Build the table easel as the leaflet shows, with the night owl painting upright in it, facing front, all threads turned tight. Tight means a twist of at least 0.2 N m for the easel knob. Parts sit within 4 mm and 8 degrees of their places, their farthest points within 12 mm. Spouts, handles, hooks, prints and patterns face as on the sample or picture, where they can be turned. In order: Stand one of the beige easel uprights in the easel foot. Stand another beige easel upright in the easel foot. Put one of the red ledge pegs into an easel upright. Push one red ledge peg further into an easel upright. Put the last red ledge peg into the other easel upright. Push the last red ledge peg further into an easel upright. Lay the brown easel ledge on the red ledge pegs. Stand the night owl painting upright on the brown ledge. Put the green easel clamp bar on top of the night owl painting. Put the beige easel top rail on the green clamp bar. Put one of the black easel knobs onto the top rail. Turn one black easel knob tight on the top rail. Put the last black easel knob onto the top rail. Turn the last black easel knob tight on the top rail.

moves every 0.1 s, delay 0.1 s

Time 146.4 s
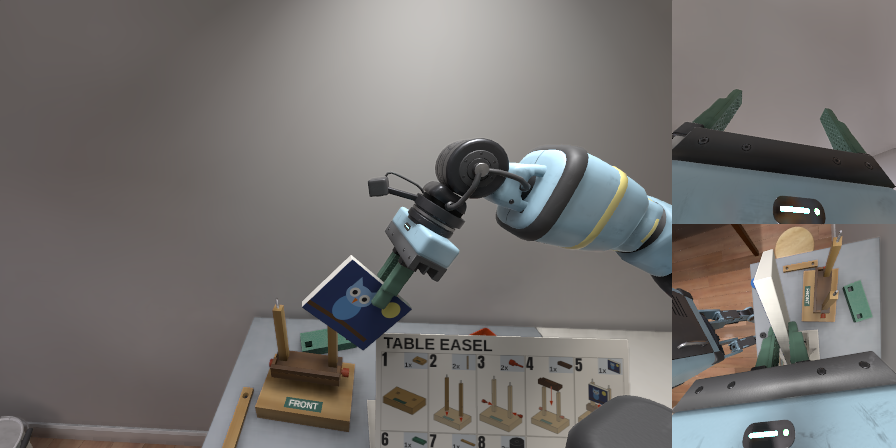C527 R511574331451586487492511599014e609550314 L377471327497504600425566495110e375543249

hold
hold
hold
hold
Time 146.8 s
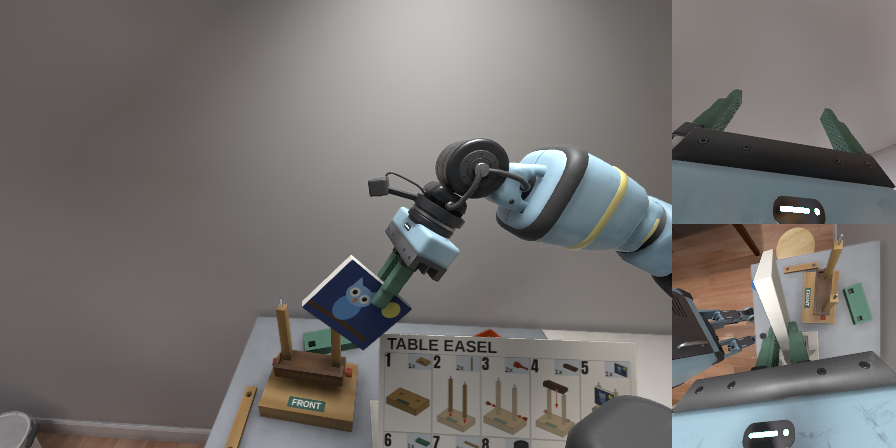C527 R511574331451586487492511599014e608550315 L377471327497504600425566495110e374543248

R492507502501502496500
R483516504501505490500
R471529508502507482500
R463540512502509476500
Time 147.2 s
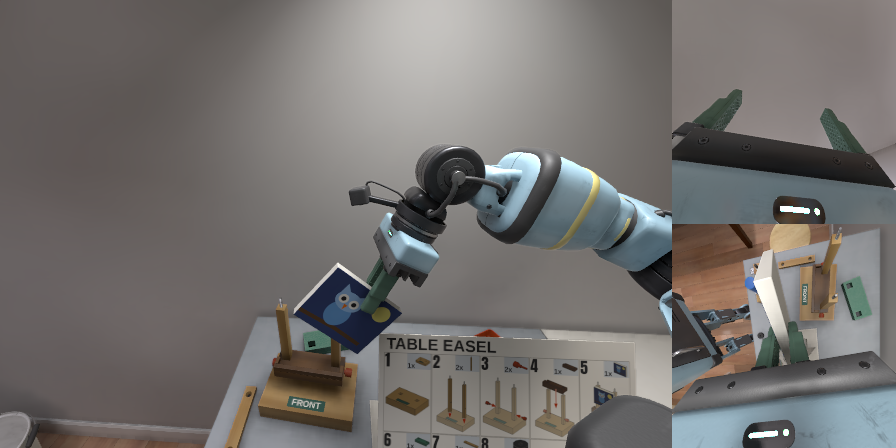C527 R506579332459591490498510599014e603550319 L377471327497504600425566495110e374543248

R461548516502509472500
R465550520502508471500e420499524
R471551523502506472500
R477549524502504474500
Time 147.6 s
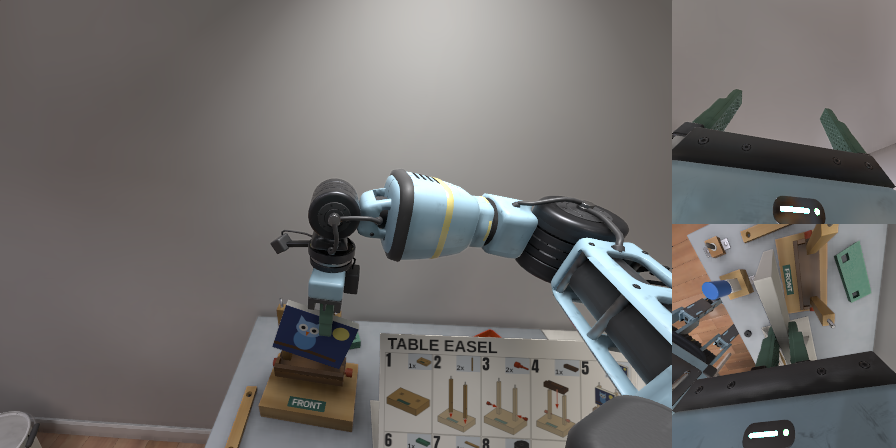C527 R491600339499600495513506599014e573550332 L377471327497504600425566495110e374543248

R484540520501502479500
R490526514501501487500
R496512507501500494500
R500504502
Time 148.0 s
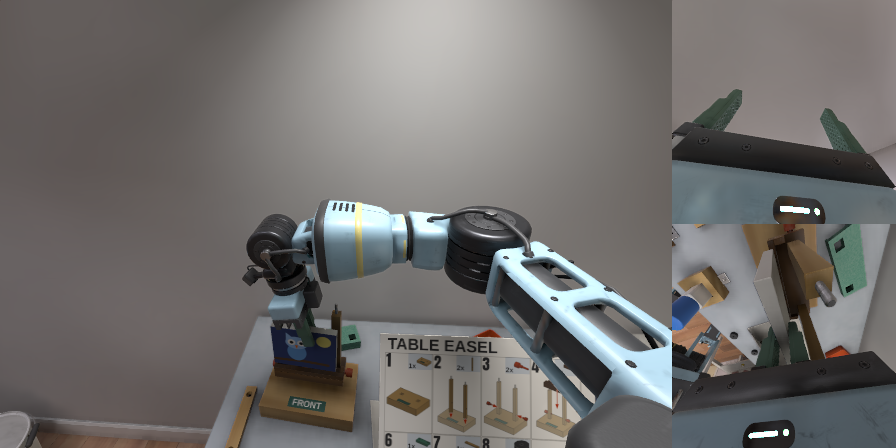C527 R485615346525597495517500599014e548554333 L377471327497504600425566495110e375543248

hold
hold
hold
hold
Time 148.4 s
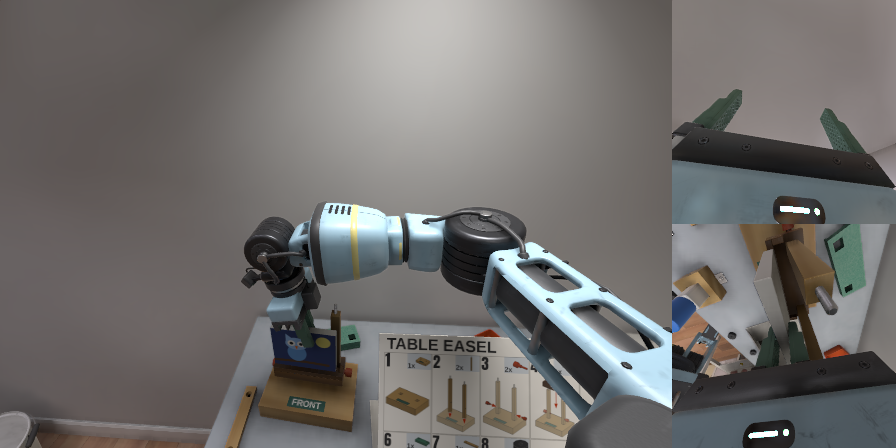C527 R485615347525597496516500599014e546554333 L377471327497504600425566495110e374543248

R500500500
hold
R500500501
R501502503
R502504506
R503506508
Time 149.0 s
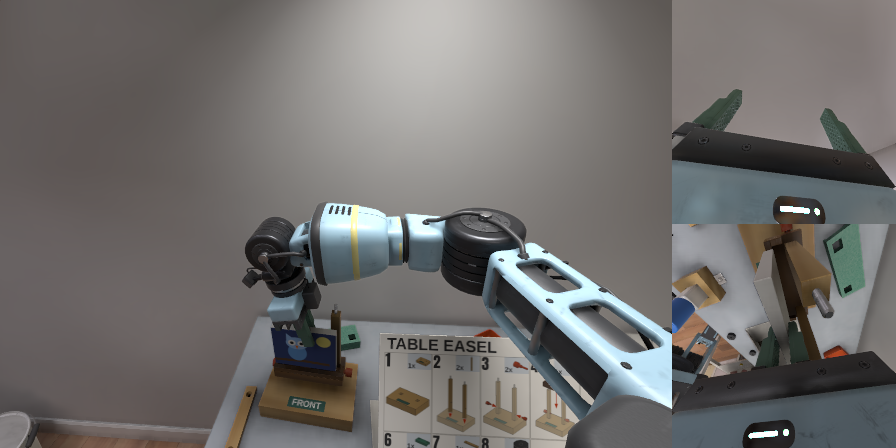C527 R485616348525597496516500599014e546554333 L377471327497504600425566495110e374543248

R503507509
R502509506
R501509503
R500508500
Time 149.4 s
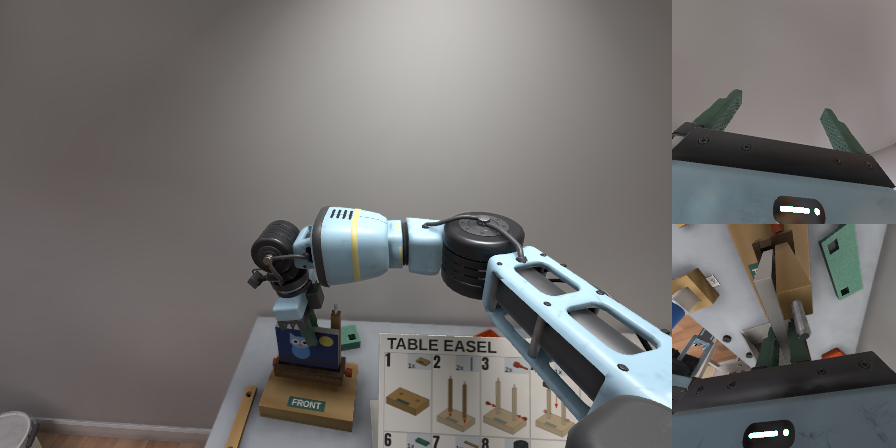C527 R486619351525597496517500599014e547556333 L377471327497504600425566495110e374543248

R499505500
R499503500
R500501500
hold
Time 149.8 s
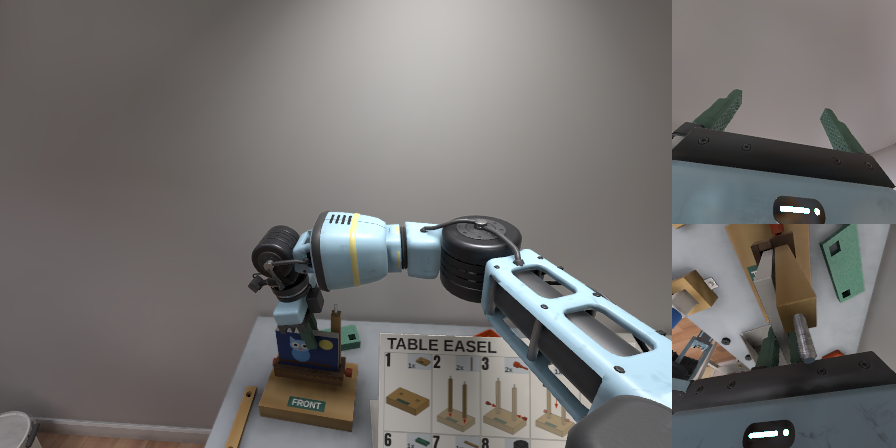C527 R486621351525597496516500599014e546557333 L377471327497504600425566495110e374543248

hold
R500499500
hold
R500499500
hold
R501499500
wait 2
R500501500
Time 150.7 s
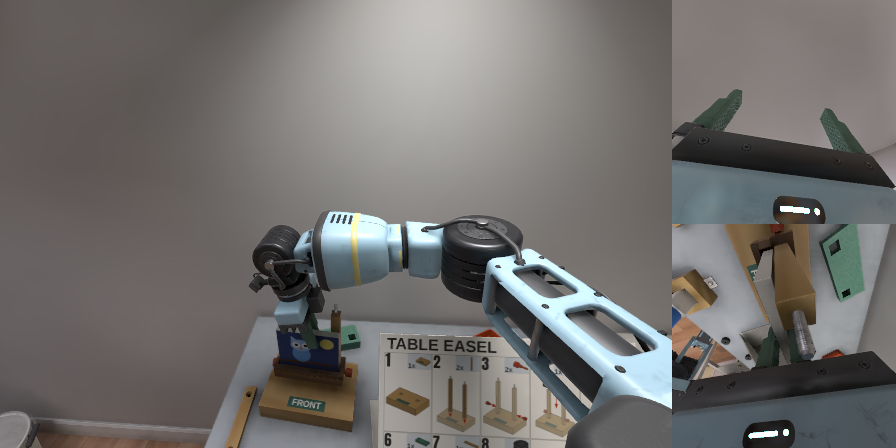C527 R486621351525597496516500599014e547557333 L377471327497504600425566495110e374543248

R500503501
R500505501
R500504500
R500502500
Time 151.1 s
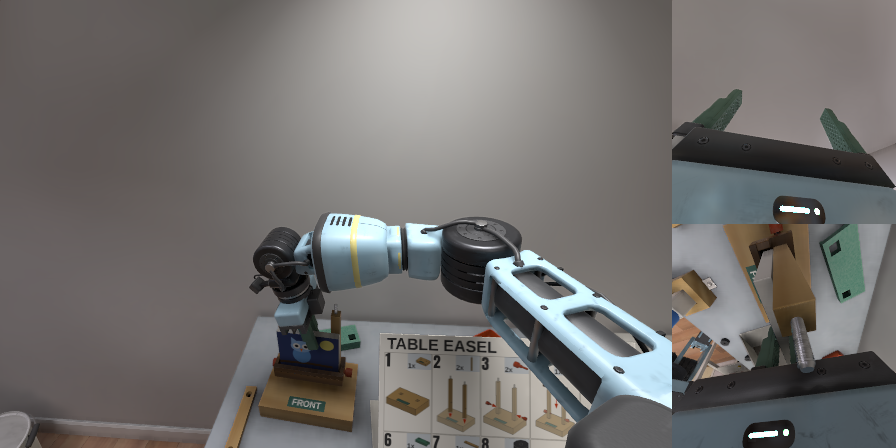C527 R486622351525597496516500599014e547558333 L377471327497504600425566495110e374543248

hold
R500501500
hold
R500501500499500500516
hold
R500499500500500500500
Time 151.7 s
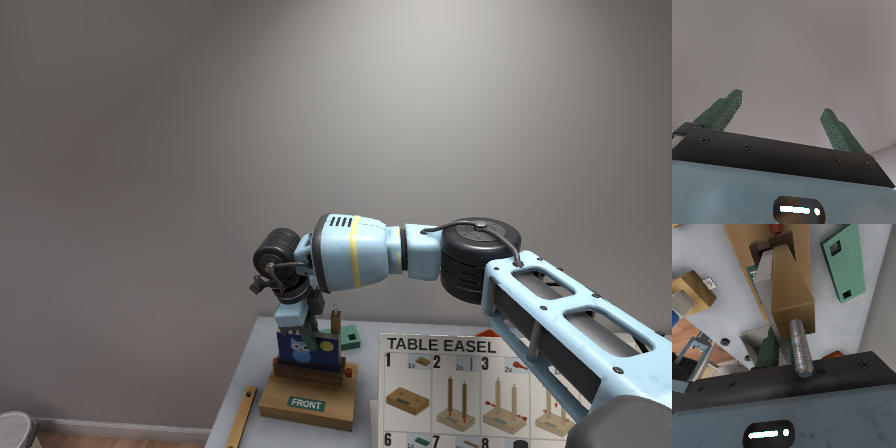C527 R486623351525597495516500599021e546558333 L377471327497504600425566495110e374543248

hold
R500499500
hold
hold
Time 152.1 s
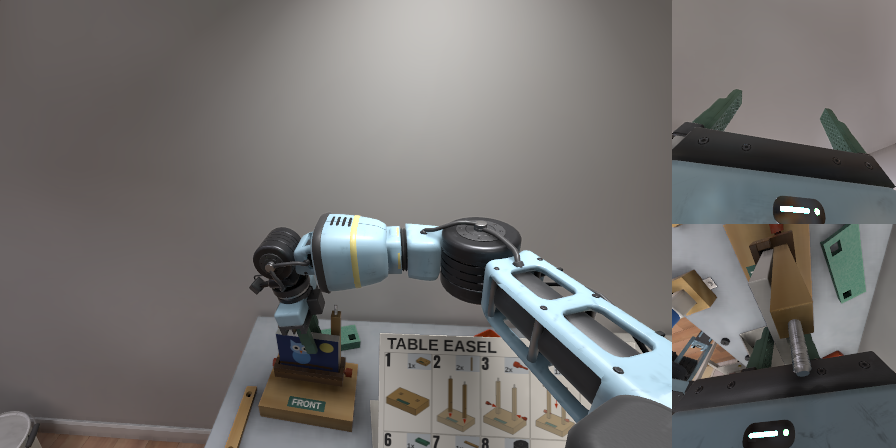C527 R486622351525597495516500599030e546558333 L377471327497504600425566495110e374543248

hold
R499496500
R497490501
R495479502
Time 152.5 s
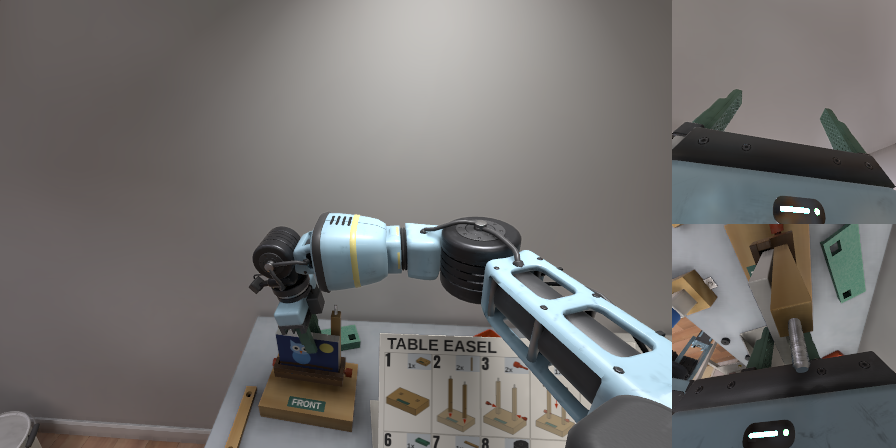C527 R486621351525597495516500599030e546558333 L377471327497504600425566495110e374543248

R495468504500500501500
R499458510500500503500
R505452515501500504500
R517452518501499506500
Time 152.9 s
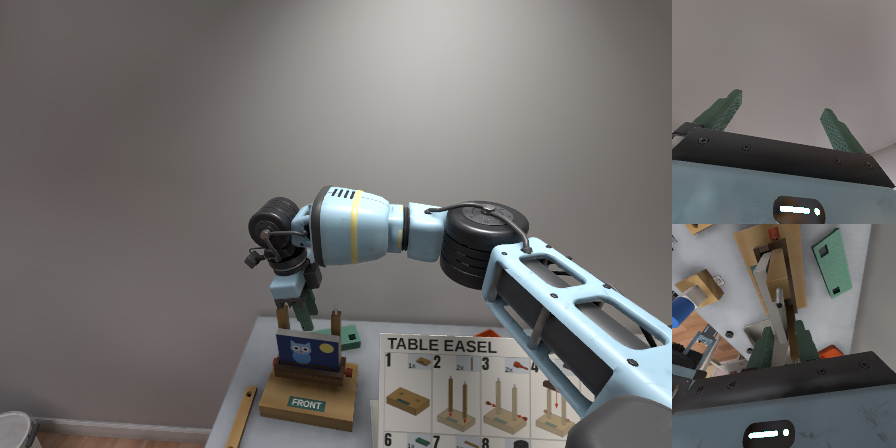C527 R485606354523597496516501599030e546552333 L377471327497504600425566495110e374543248

R528455518501499507540
R538464515501498506540
R541474511501497505540
R533486506500497502535
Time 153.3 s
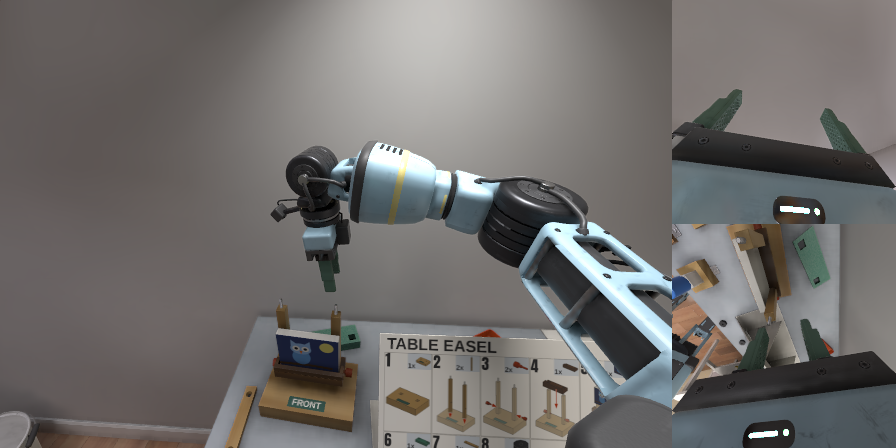C527 R498589361514599498514500599053e559543333 L377471327497504600425566495110e374543248

R521493504500497500500
R509497502
R503499501
hold
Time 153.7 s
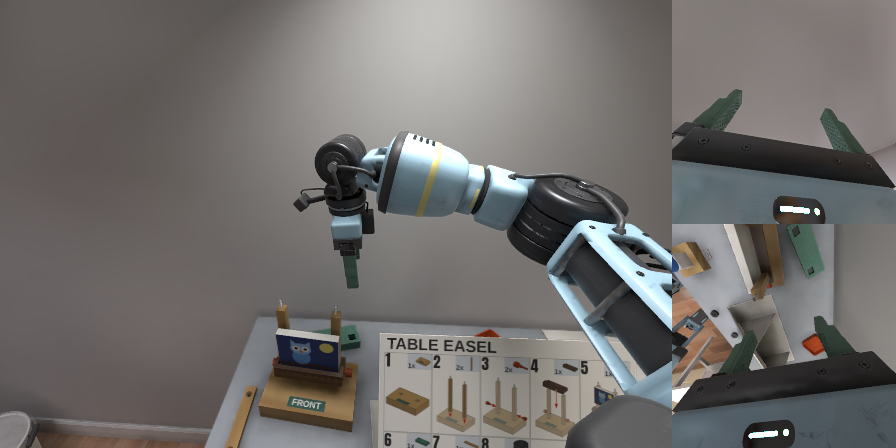C527 R506586363513599498511500599081e569542332 L377471327497504600425566495110e374543248

hold
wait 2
R499501500
hold
hold
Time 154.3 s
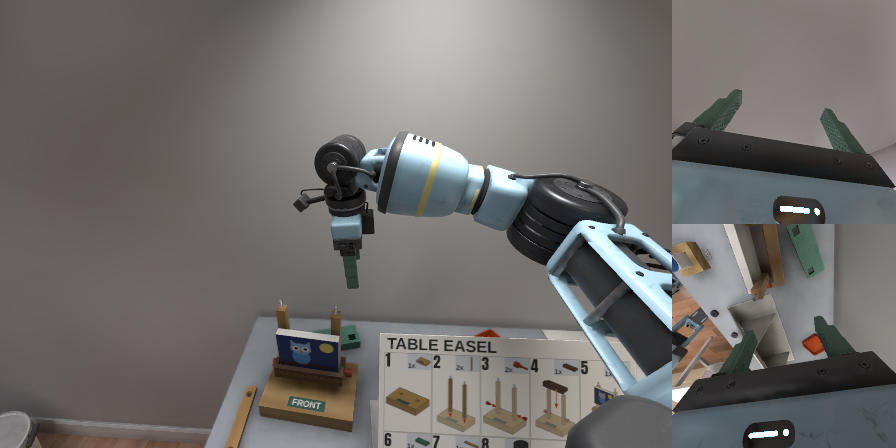C527 R506586363513599498511500599081e569542332 L377471327497504600425566495110e374543248

hold
B501499505
B504495518
B508491536
R500501501 B512488552
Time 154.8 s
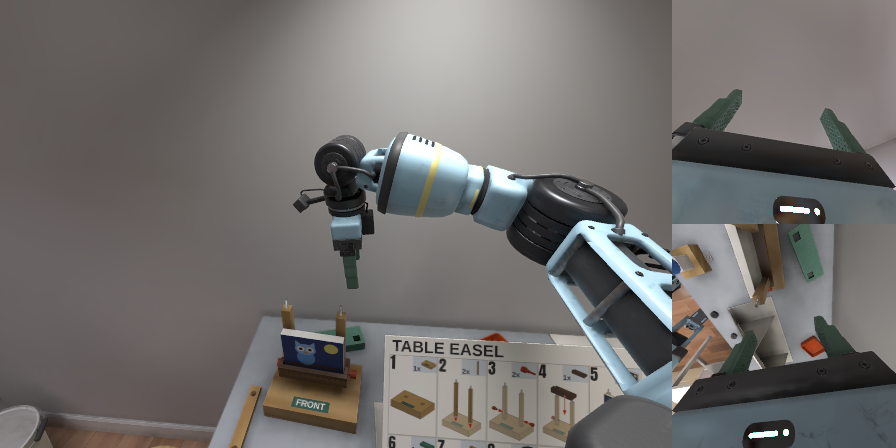C527 R506586363513599499511500599081e570543331 L377471327497503600425566495110e374543250

B514486560
B513486558
B511488548
B507492533
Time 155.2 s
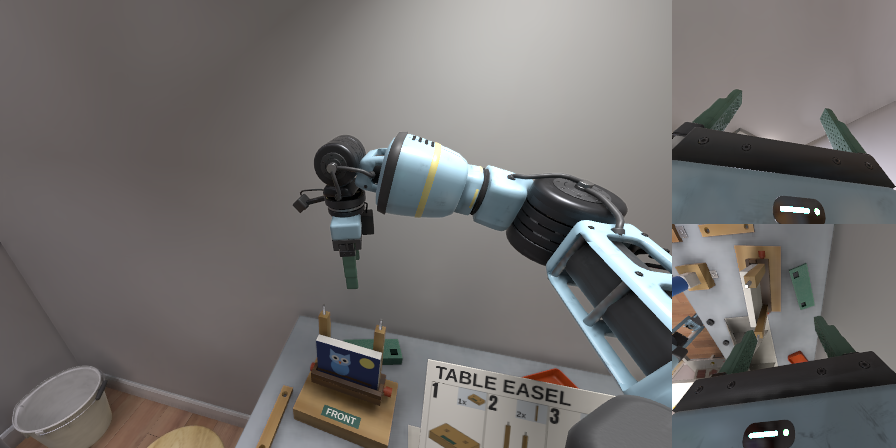C527 R506586362513599498511500599081e570542330 L377471327497504600425566495110e374543249

B503497515
hold
hold
hold
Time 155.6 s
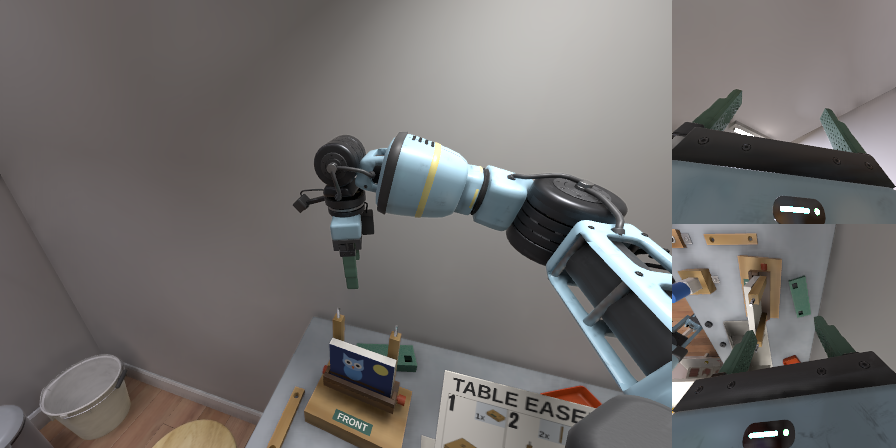C527 R506586363513599498511500599081e569542332 L377471327497504600425566495110e374543248

hold
hold
hold
hold
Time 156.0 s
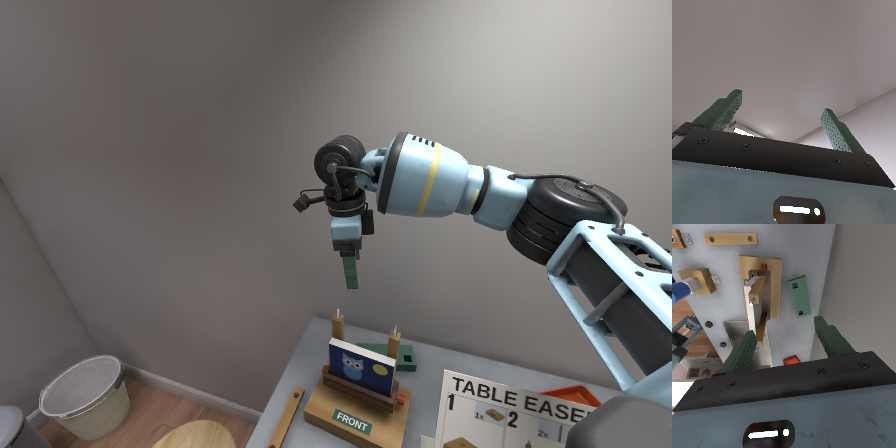C527 R506586363513599498511500599081e569542332 L377471327497504600425566495110e374543248

R504510501
R508523504500499501500
R514541508500499503500
R519554510500499504500
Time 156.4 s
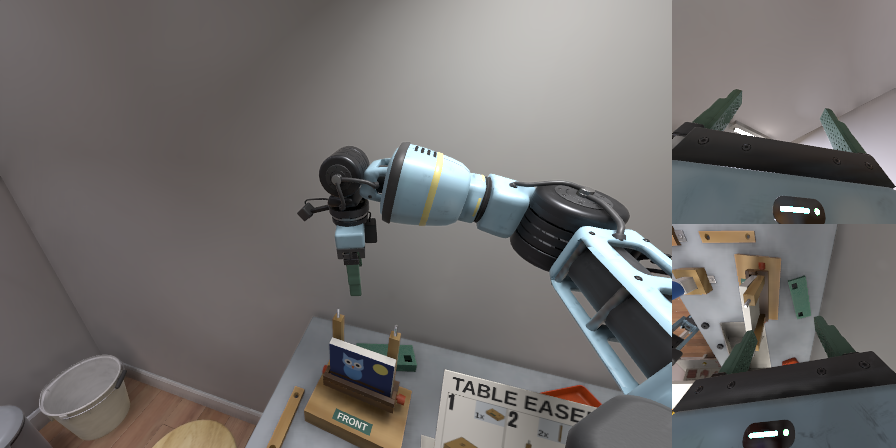C527 R508593364512599499510500600081e571545332 L377471327497504600425566495110e374543248

R522562511500499504500
R522563511501499504500
R522564511501498504500
R522563511501498504500
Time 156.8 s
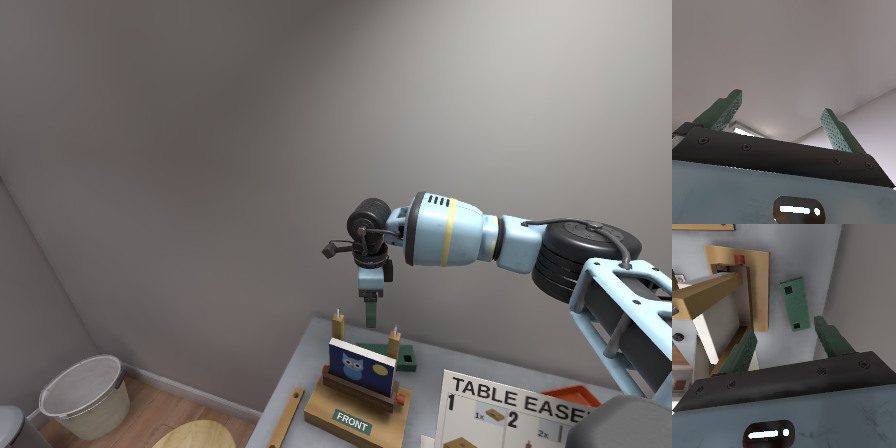C527 R517620368506600499508500600081e580557330 L377471327497504600425566495110e374543248

R522563511501499504500e511523494
R521559510501499503500
R516544508501499503500
R511530505501499502500
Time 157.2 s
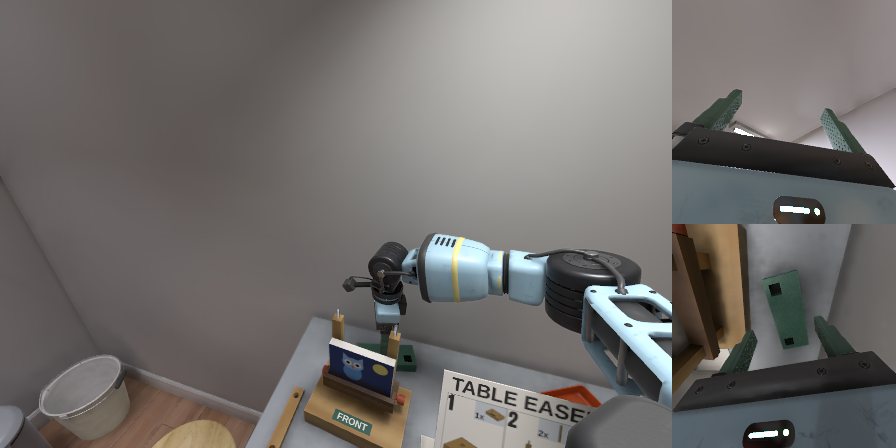C527 R527645372501600500506500600081e585567328 L377471327497504600425566495110e374543248

R505514503
hold
hold
hold
hold
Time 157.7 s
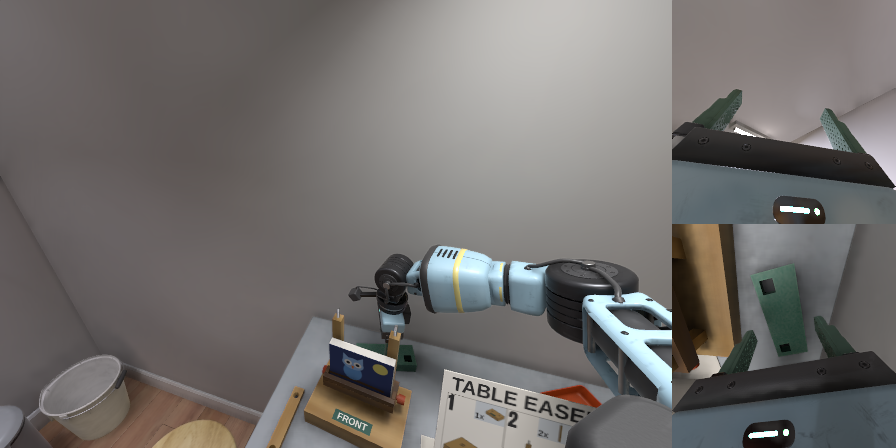C527 R529651374500600501505499600081e586571327 L377471327497504600425566495110e374543248

R500505501
R501512501
R501518500
R501520500500500499500
R501520500
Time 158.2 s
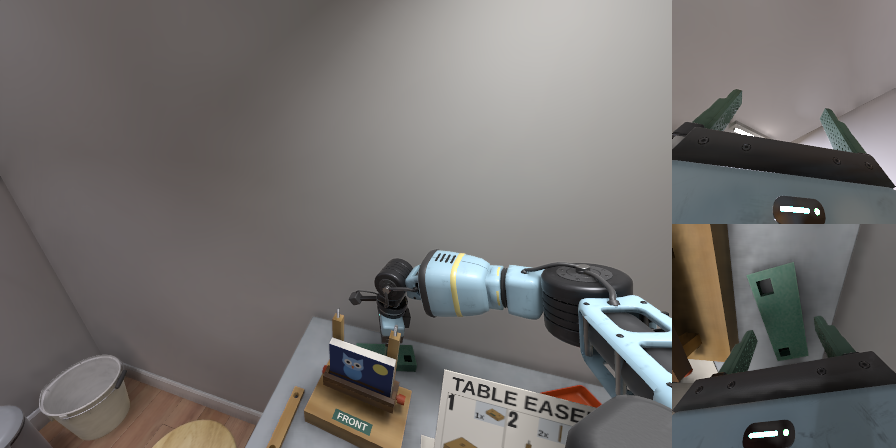C527 R529655374500600501505499600081e584573327 L377471327497504600425566495110e374543248

R500517501
R500512500
R500508500
R500504500
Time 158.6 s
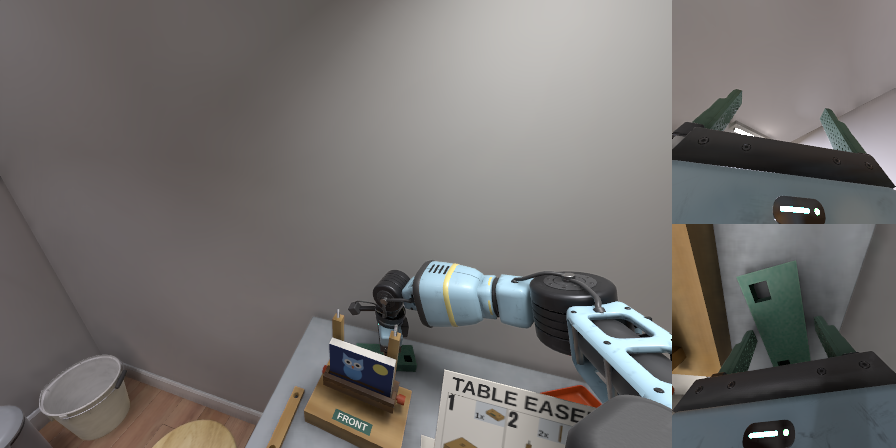C527 R529663374501600501505499600081e582576327 L377471327497504600425566495110e374543248

hold
hold
R501500500500500500460
R501500500500500500460
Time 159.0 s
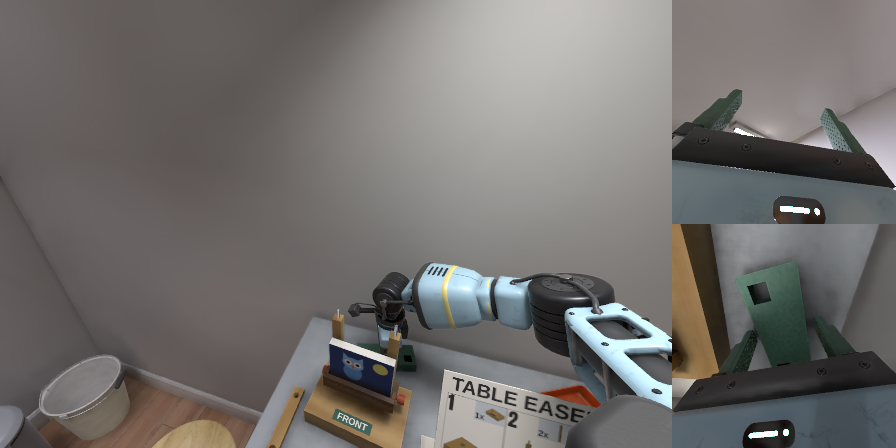C527 R529664374501600501505499600081e582577327 L377471327497504600425566495110e374543248

R500500500500500500460
R500500500499500500460
R500500500500500500490
R500500500500500500490
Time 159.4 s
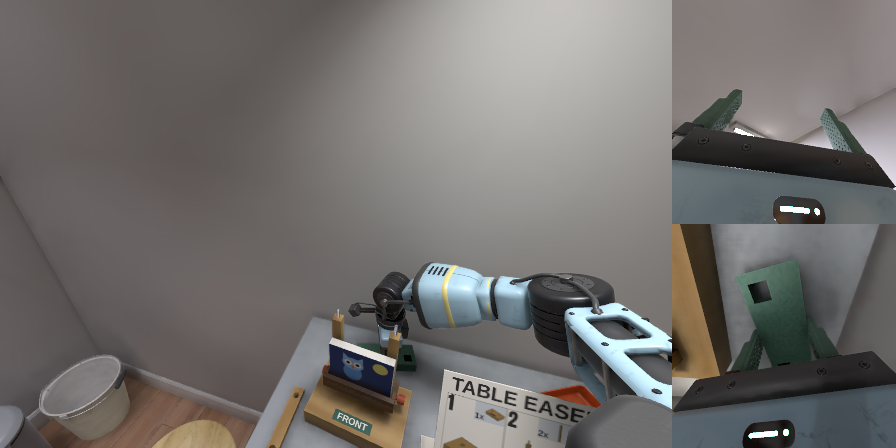C527 R529664374501600500505500600058e582577327 L377471327497504600425566495110e374543248

R500500500500500500490
hold
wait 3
R500496500
R500490500
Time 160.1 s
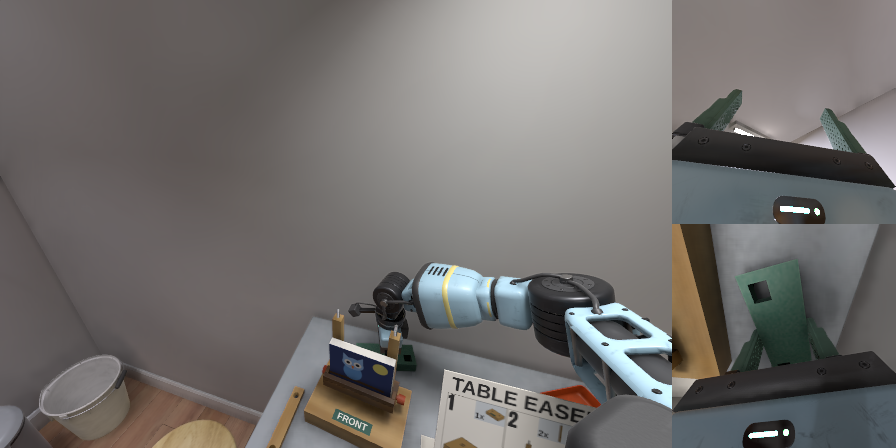C527 R529664374501600500505500600058e582577327 L377471327497504600425566495110e374543248

R500478500
R500466500
R500454500
R500447500
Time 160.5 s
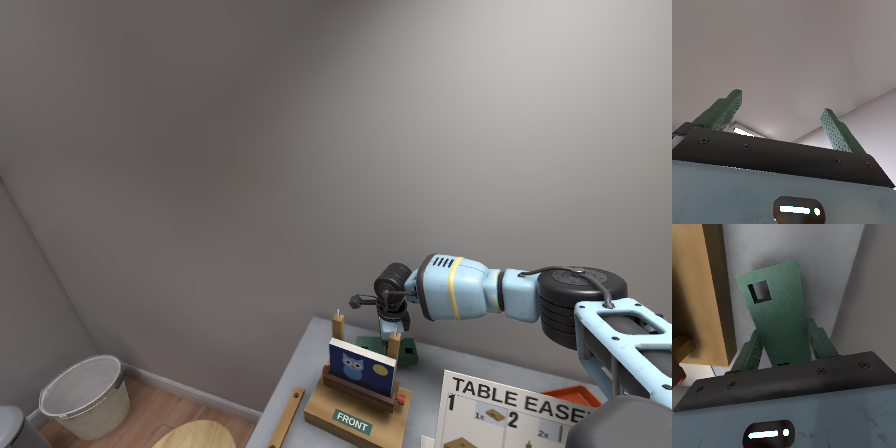C527 R529655374501600501505499600058e584573327 L377471327497504600425566495110e374543248

R500442500e510473501
R500439499e508472500
R500439499e507475499
R500439500e504477500
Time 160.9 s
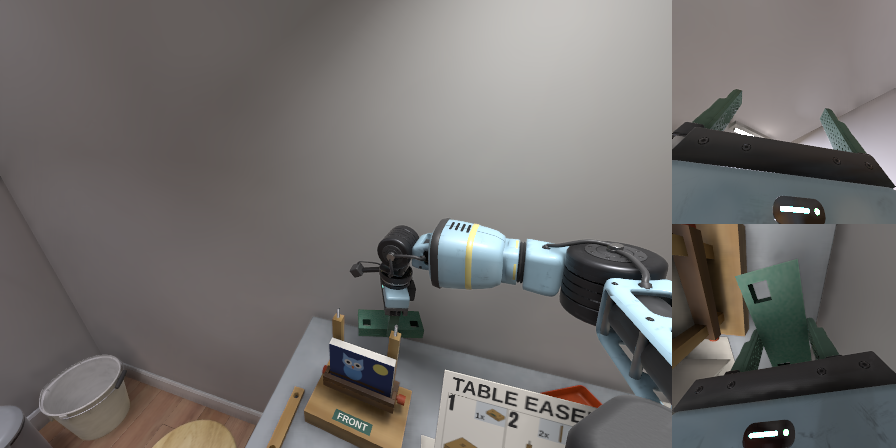C527 R529630374501600501505499600058e589562327 L377472327497504600425566495110e374543248

R501441500e502478500
R500439501e500477500
R500440500500499500500e497477500
R500447499e495480501
